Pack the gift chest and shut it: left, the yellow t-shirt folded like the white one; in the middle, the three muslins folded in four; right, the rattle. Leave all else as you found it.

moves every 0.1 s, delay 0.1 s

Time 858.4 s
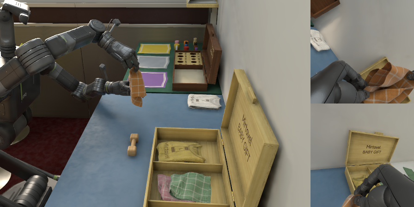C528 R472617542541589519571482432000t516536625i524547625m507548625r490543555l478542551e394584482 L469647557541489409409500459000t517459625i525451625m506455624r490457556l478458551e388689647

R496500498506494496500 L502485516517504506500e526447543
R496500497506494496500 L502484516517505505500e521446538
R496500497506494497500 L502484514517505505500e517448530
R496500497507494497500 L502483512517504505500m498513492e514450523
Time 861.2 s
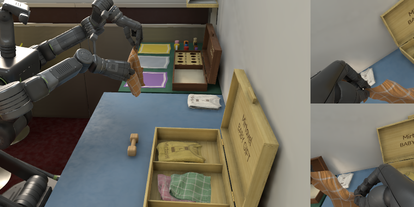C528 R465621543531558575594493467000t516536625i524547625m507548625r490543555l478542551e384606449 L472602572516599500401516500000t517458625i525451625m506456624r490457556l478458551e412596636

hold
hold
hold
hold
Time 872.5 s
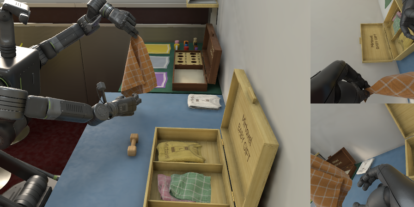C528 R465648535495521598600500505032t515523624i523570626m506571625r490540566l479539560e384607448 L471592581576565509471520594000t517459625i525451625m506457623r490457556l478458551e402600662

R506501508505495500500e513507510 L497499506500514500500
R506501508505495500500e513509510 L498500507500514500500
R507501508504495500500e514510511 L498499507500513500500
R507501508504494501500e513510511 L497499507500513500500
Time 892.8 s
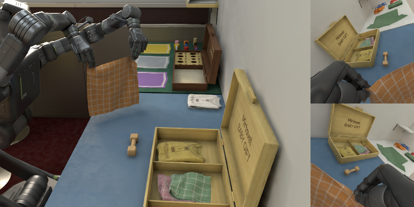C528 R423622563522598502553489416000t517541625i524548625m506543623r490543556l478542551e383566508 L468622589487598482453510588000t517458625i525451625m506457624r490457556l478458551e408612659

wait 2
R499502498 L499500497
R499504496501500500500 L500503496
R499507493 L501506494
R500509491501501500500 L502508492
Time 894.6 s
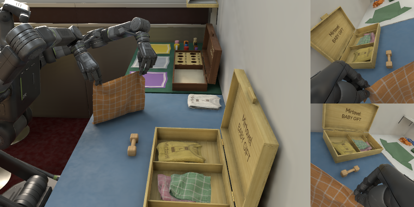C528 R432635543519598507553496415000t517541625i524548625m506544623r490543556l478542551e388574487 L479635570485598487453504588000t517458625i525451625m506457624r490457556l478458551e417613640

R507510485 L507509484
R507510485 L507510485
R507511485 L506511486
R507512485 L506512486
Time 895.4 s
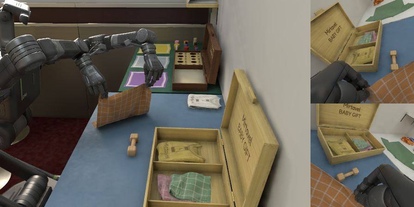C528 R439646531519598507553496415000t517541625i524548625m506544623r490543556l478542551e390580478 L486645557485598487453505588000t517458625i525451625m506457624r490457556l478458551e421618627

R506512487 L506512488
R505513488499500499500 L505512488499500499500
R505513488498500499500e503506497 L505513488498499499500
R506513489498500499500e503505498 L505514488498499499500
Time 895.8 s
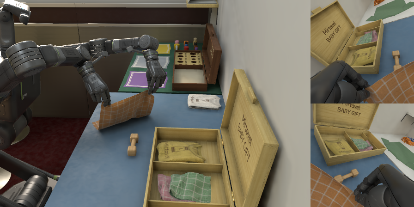C528 R442652525520598505553494415000t517541625i524548625m506543623r490543556l478542551e390583475 L489651552486598485453506588000t517458625i525451625m506457624r490457556l478458551e422621621

R506514490498500499500 L505514489498500499500
R505515489498501499500 L505514490497500499500
R504513490498501499500 L505513491497500498500
R503511492498500499500 L503511492
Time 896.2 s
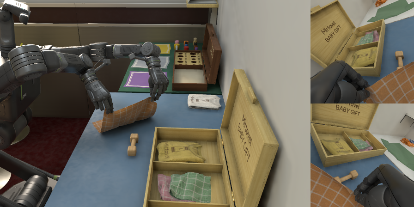C528 R445658520522598503552491415000t517541625i524548625m506543623r490543556l478542551e392586474 L492658547488598482453510588000t517458625i525451625m506457624r490457556l478458551e422625616

R502507495498500499500 L501507495499500499500
R501504497499500499500 L500505497
R500502499 L500502499
R499500500
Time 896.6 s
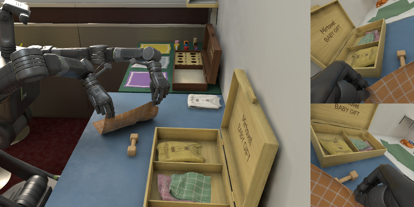C528 R446661519523597501552489415000t517541625i524548625m506543623r490543556l478542551e393587473 L493661545488597481453512587000t517458625i525451625m506457624r490457556l478458551e422626614

hold
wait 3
R500499501 L498498502
hold
hold
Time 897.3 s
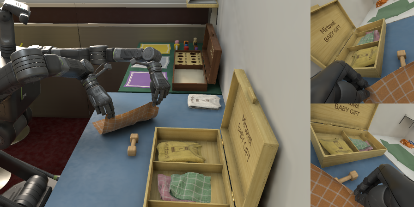C528 R446661519523597501552489415000t517541625i524548625m506543623r490543556l478542551e393587473 L493660546488597481453512587000t517458625i525451625m506457624r490457556l478458551e422626614

R499498501
hold
hold
R498500502 L498499502
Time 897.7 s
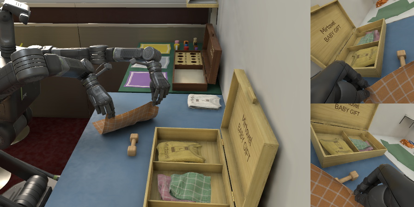C528 R446660519523597501552489415000t517541625i524548625m506543623r490543556l478542551e393587473 L493660546488597481453512587000t517458625i525451625m506457624r490457556l478458551e422626614

R497500504499500500500 L496500504499500500500
R495501506 L495502507
R493502509 L494502510e499502517
R492503511499500499500 L492503512499500500500
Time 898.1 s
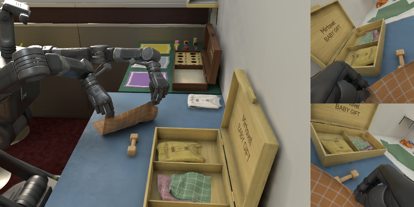C528 R445661521523597501552488415000t517541625i524548625m506543623r490543556l478542551e394587476 L491661548488597480453512587000t517458625i525451625m506457624r490457556l478458551e422627619

R491503513 L491503513
R491502514 L490504514498500500500
R491502514499500500500 L490503514
R490503514498500499500 L490503514498500500500
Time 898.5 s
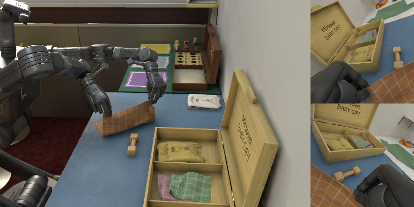C528 R442663526524597500552487416000t517541625i524548625m506543623r490543556l478542551e395587479 L488663553489597478453514587000t517458625i525451625m506457624r490457556l478458551e421629627

R490503514498500499500 L491501514498500499500
R491503514498500499500 L490503514498500499500
R491504513497500499500 L490504514498500499500
R491505513496500498500 L491505513497500498500
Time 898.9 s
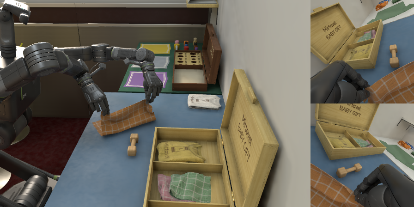C528 R438665532526597496552483416000t517541625i524547625m506543623r490543556l478542551e398587488 L484665559490596476453517587000t517458625i525451625m506457624r490457556l478458551e419632640

R491506513496500497500 L491506513496500498500
R491507512496500497500 L491507512495500498500e492508521
R491508512496500498500 L491507512495501498500e492509519
R491508512496500498500 L491508512496501498500
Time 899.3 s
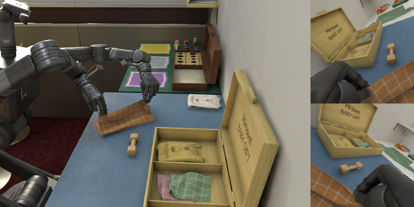C528 R435667537529595491551477417000t517541625i524547625m506543623r490543556l478542551e400588495 L481667564493595470454523586000t517458625i525451625m506457624r490457556l478458551e416635647

R492508511496500497500e504503524 L492509511496500498500
R492509511496500497500e504505524 L492509511496500498500
R492509511496500498500e507513520 L492508511495500498500
R492510511496500498500e511522514 L492509511495500498500
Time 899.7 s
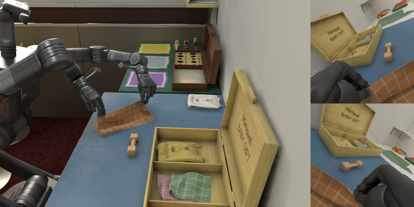C528 R432672543533593485550469419000t517541625i524547625m506543623r490543556l478542551e403592507 L478672570497593464455531584000t517458625i525451625m506457624r490457556l478458551e411641656

R493509510496500497500e512526511 L492509510496500498500
R492510510496500497500e511527513 L492510510496500498500
R492511510496499497500e509527514 L493510510495500498500
R493511510495500497500e507524516 L493510510495500497500
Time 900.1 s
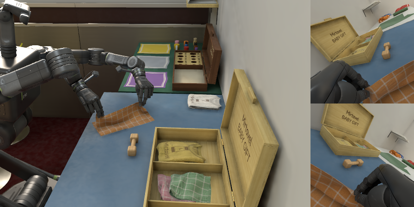C528 R429676547536591479549462421000t517541625i524547625m506543623r490543556l478542551e408602512 L475676574499591458456538581000t517458625i525451625m506457623r490457556l478458551e407647662

R493511510495500497500e503517521 L493511510495500497500
R493511510496500497500e499509525 L493511510495500497500
R493512509496500498500e498507524 L493513509496500498500
R495510507496500498500e497505522 L495510507497500498500
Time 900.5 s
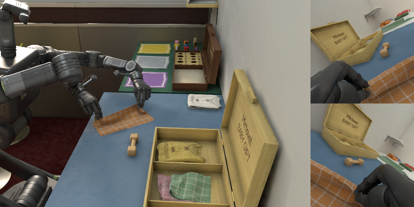C528 R427681551540588474547456423000t517541625i524547625m506543623r490543556l478542551e408607519 L473681578503588452458544579000t517459625i525451625m506457623r490457556l478458551e402651666

R496509505497500498500e497505519 L496509505497500499500
R496506503 L496506503498500499500
R497504502499500499500 L497503502499500499500
hold
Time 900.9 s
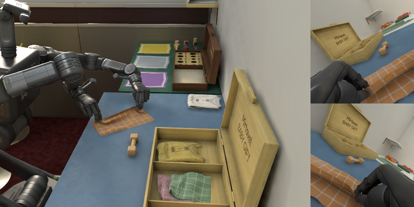C528 R425685553542586470546452425000t517541625i524547625m506543623r490543556l478542551e407609527 L472685580505586449458548577000t517459625i525451625m506457623r490457556l478458551e399655668

L499500500
hold
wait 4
R499500498 L499498498
L499499497
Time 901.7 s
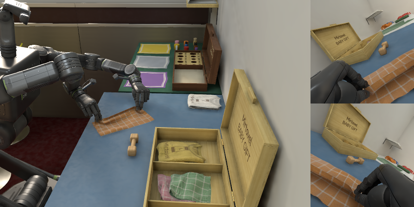C528 R425685553542586470546452425000t517541625i524547625m506543623r490543556l478542551e407610527 L472685580505586449458548577000t517459625i525451625m506457623r490457556l478458551e399655668

L499499498
hold
hold
R498499500
R498499501 L499499501499500500500
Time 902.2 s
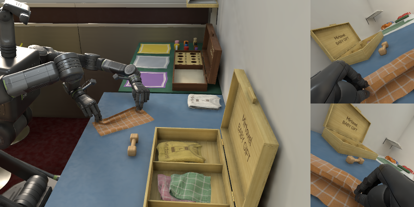C528 R425685553542586470546452425000t517541625i524547625m506543623r490543556l478542551e407610527 L472685580505586449458548577000t517459625i525451625m506457623r490457556l478458551e399655668

R497500502 L498500502
R497501503 L497500503
R496501504499500500500e497501510 L496500504500500499500
R495501504e497499509 L496500505
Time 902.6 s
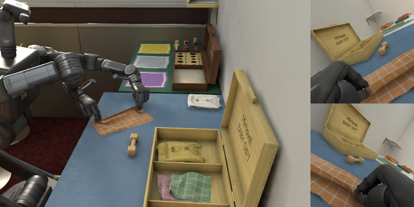C528 R425685554542586470546452425000t517541625i524547625m506543623r490543556l478542551e407610528 L471686581505586448458549577000t517459625i525451625m506457623r490457556l478458551e398656669

R495501505e497499509 L496501505499500499500
R496501504 L496501505
R497501504499500499500 L496501505
R497500503 L497500504
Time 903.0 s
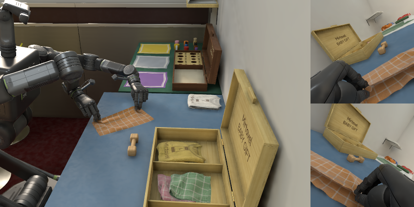C528 R423686556542586470546451426000t517541625i524547625m506543623r490543556l478542551e406610532 L470686583506585448459550576000t517459625i525451625m506457623r490457556l478458551e396657670

R497500502 L497500502
L498499501
R498500500
hold
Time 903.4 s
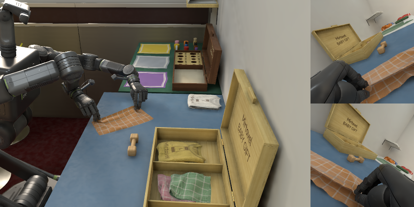C528 R423687557542585469546450426000t517541625i524547625m506543623r490543556l478542551e405611533 L469687585506585448459550576000t517459625i525451625m506457623r490457556l478458551e395657671

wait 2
R499499499501499501500t502528486i496489495m499493495r500500501l500500501 Lt502472486i495513494m499506495r500500501
R499498500502499501500t500506496i501506500m501512501r500500503l501499503 L499498499502500501500t499495496i499493501m501487501r500500503l501502502
R499497500504500502500t498479500i500528502m501533503r500499505l501498507e503502492 L499497499504500502500t498524501i498473502m501467503r500502508l500501504
R499497499505500502500t497470501i500532501m501536503r500498505l500499504 L498496499505500502500t497533500i498467500m501464503r500501506l500501505
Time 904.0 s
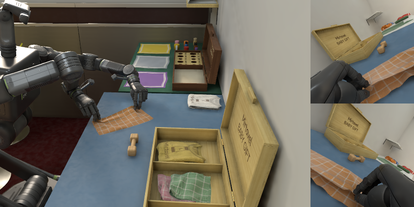C528 R422687558542586471547452426000t518541624i526552625m506550623r490543558l479541553e406611532 L469687585505586449458548577000t518457623i527446626m506451623r490458558l479460552e396655671

R499497499506500503500t498469501i498527500m499525501l500499502e505501485 L498496500506500503500t498533501i498473499m499474501r500501503l500501504
R498496501506500504500t499484499i498514499m499513499r500500502l500500502 L498496501506500504500t499517499i498487498m499487499r500500502l500500502
R498497502507500505500t499489499r500500502e505503484 L497497502507500504500t499511499l500500502
R498496503508500505500t499492499r500500502e505505483 L497496502508500504500t499508499r500500502
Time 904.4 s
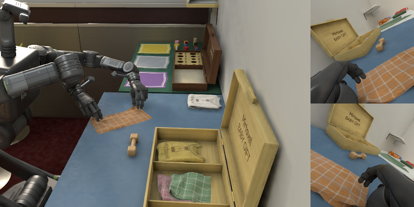C528 R422686558538590477549460422054t515513625i524583626m506582626r490541562l478539557e407611527 L469685585501590455457541580056t515488624i524416626m506418626r490459563l478460557e397652671

R497494503508500504500t500498500r500500502l500500501e505506483 L497495503508500504500
R497493503507500504500t500501500r500500502e504505485 L497493503508500504500t500499500r500501501l501500501
R497493503507500504500t500502500e503504487 L496492504508500504500t500497501r500501501
R497491504507500504500t500502500r500499501l501499501e503504486 L496489504507500504500t500496501
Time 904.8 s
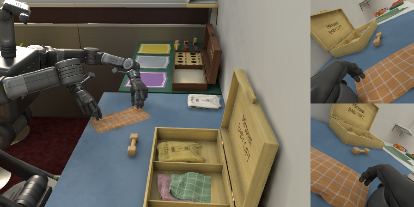C528 R421684560531594487551472419062t515507624i524584626m506585625r490541565l478540559e409613520 L468685587495594466454528584065t515495624i523415625m506415625r490459565l478460558e399647671

R496488504507500504500 L496487504507500503500l500501501
R496485504506500504500 L496485504507500503500
R497483503505500503500 L497482503506500503500
R498481501505500503500 L498481501505500503500
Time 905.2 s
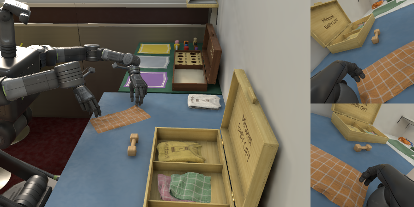C528 R420680563525597497552483416061t515509624i524584626m506585625r490540566l479539560e410613515 L466680590491597476453517587061t515491625i523415625m506415625r490460566l479461560e401641671

R499480499504500502500 L500480499504500502500e505486496
R500480497503500501500 L500480497503500501500
R500484497502500501500e497487493 L500482496502500501500
R501487496502500501500e497488492 L500486496502500501500
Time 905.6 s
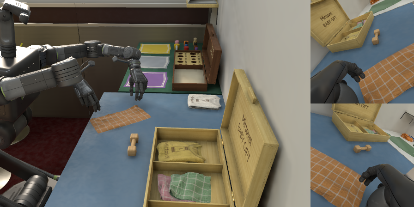C528 R420671563522597503553490416061t515509624i524584626m506585625r490540566l479539560e409607510 L466671590487597482453510587061t515491625i523415625m506415625r490460566l479461560e404635669

R501491497e498491493 L500491497
R500494498 L500494498
L500497499
hold
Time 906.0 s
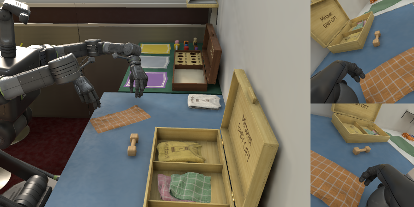C528 R420668562521598504553492416061t515509624i524584626m506585625r490540566l479539560e409605508 L467669589486598483452509588061t515491625i523415625m506415625r490460566l479461560e404634668

R499499499 L499499499
hold
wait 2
R501499497501498500500 L498499499500499500500
R503499495501496500500 L496499499500497501500
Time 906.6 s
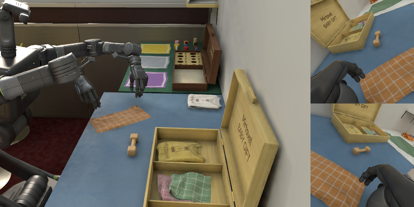C528 R420668562521598504554492416061t515509624i524584626m506585625r490540566l479539560e409605508 L467668589487598483452509587061t515491625i523415625m506415625r490460566l479461560e404634668

R506499492501493499500e497492489 L494499500500494501500
R508499491501491498500e496489485 L492498500500492501500
R510499489502488498500 L491499500499489502500
R512500487502486499500 L490499500498488502500
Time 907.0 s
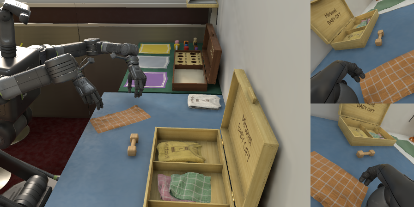C528 R423668559522597508562492422061t515509624i524584626m506585625r490540566l479539560e408602503 L465668589486597481444508583061t515491625i523415625m506415625r490460566l479461560e403633670

R513501486502485499500 L489501500499487502500
R514500488502485498500 L490500501499487502500
R513500489502486498500 L490499501499487502500
R512500490502486498500 L490500501499487502500
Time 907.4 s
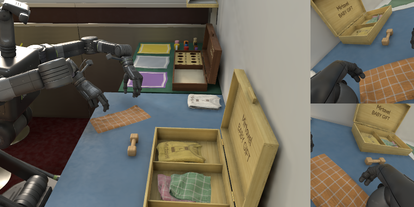C528 R430669554521596516579493439061t515509624i524584626m506585625r490540566l479539560e405602487 L460669590488596476428508569061t515491625i523415625m506415625r490460566l479461560e397632676

R512500491502485499500 L490500500499487502500
R512501492502485499500 L491500500498487502500
R513501494502486499500 L491501500499487501500
R512501496502486499500 L491502500499487501500e494496506
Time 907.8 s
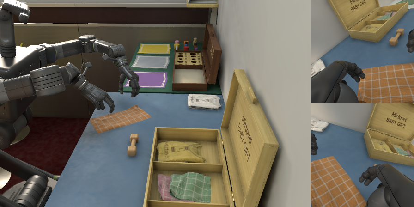C528 R435669552519596522589493455061t515509624i524584626m506585625r490540566l479539560e403603478 L457669590490596472417507555061t515491625i523415625m506415625r490460566l479461560e395631678

R512501497502485500500 L491501499499488501500e495496505
R512502497502485500500 L491500498498488501500e496498503
R512501498503486500500 L490501496498487501500
R512502499503486500500 L490502494499487501500
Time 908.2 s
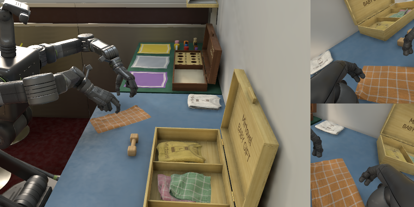C528 R441671551512595529597494477061t515509624i524584626m506585625r490540566l479539560e399606467 L453670589495595468407507537061t515491625i523415625m506415625r490460566l479461560e392630681

R512502499502485500500 L490503493499487501500
R512503499502485500500 L491503492499487501500
R512503499502485500500 L490503491498487501500
R511503500502486500500 L491503490498487501500
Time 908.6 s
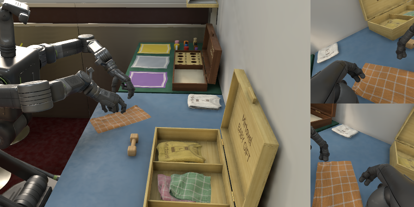C528 R446672551505594533600495499061t515509624i524584626m506585625r490540566l479539560e396610461 L450672586499594466402506518061t515491625i523415625m506415625r490460566l479461560e393631679

R510503501502486500500 L491504490499488501500
R510504501502485501500 L492504489499487501500
R509505501502485501500 L493503490499487501500
R508504501501485500500 L493504490499487501500e514502486
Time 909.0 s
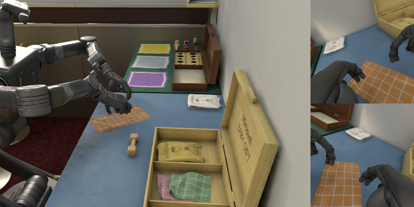C528 R450674552496593536598496520061t515509624i524584626m506585625r490540566l479539560e396612460 L447674582505593465400505500061t515491625i523415625m506415625r490460566l479461560e398633675

R507505502500485499500e502499503 L494505489499486500500e516502483
R506505504500484499500 L495505489500485500500
R506505506501482500500 L495506488500484500500
R506507507501481500500 L494508487500483500500
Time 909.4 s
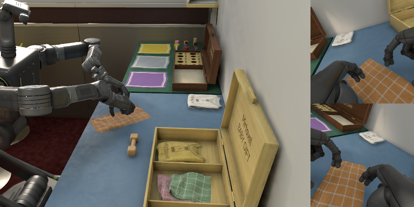C528 R453677554488593534591496542061t515509624i524584626m506585625r490540566l479539560e397613461 L446677578512593465403505478061t515491625i523415625m506415625r490460566l479461560e405635667

R506508506500483499500 L495510488500484500500
R503511505500487499500 L497511491501487500500
R501514503500492500500 L498513495501493500500
R499515502 L498514498500497500500
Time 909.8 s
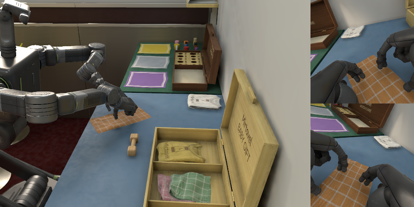C528 R455682556482593532581496559061t515509624i524584626m506585625r490540566l479539560e400621463 L445682574518593469408505461061t515491625i523415625m506415625r490460566l479461560e411639658

R498514501 L498515500e500506499
R499512500 L499512500
L499506500
R499502499
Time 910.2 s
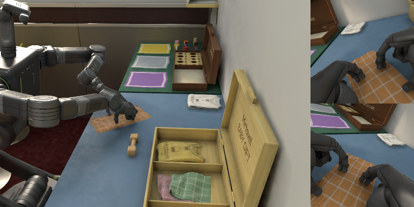C528 R455687556482593532581496559061t515509624i524584626m506585625r490540566l479539560e401623464 L445687574518593469409504460061t515491625i523415625m506415625r490460566l479461560e411641657

hold
hold
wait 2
L500499500
hold
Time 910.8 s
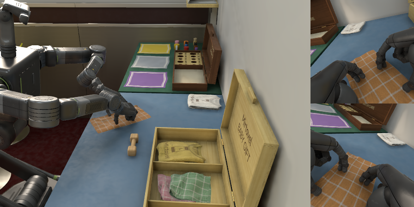C528 R455687556482593532581496559061t515509624i524584626m506585625r490540566l479539560e401624464 L445687574518593469408504460061t515491625i523415625m506415625r490460566l479461560e410641657

hold
hold
R499500501 L499501500501500499500
R499503501500499499500 L499504500501500497500
R499505501 L499505500501500497500
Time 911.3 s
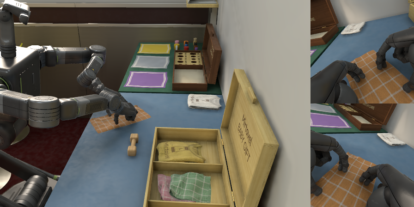C528 R455687556482593532581496559061t515509624i524584626m506585625r490540566l479539560e401624464 L445688574519593469409506460061t515491625i523415625m506415625r490460566l479461560e410642657

R499504501 L499504500
R499502501 L499504500
R499503500
R499504500 L500503500
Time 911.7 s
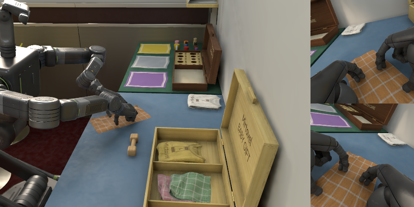C528 R455689556482593531580495560061t515509624i524584626m506585625r490540566l479539560e401625464 L445688574521593469409507460060t515490624i523415625m506415625r490460566l479461560e410643657

Rm501500501 L500502500
R499503501t500501501
Lt499501500
hold
Rt500502500
hold
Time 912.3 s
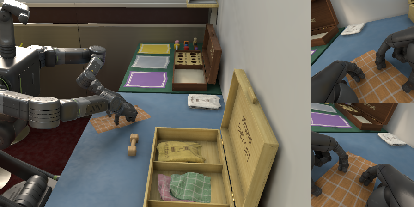C528 R455689556482593531580495560061t515508624i524584626m507584625r490540566l479539560e401625464 L445688574521593469409507460061t515491624i523415625m506415625r490460566l479461560e410643657

Rm499501500
Rt500503500
R498503500t500505500i500496500m499495500 Lt499495500i500506500m500505500
Rm500495500 Lt500495500
Rt500505500i500495500m500495500 L499502500501500499500i500505500m500505500
Rt499505500i500495500m500495500 Lt499495500i500505500m500505500
Ri500495500m500495500 L499502501i500505500m500505500
